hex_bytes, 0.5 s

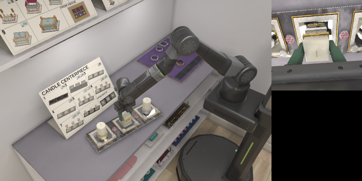R -64 1028 887, 0 100 0, 80 0 60, 53. Base. Camera 1107, 0 68 73, 100 1 0

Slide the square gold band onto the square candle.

8018059137FB8008099A7800800800
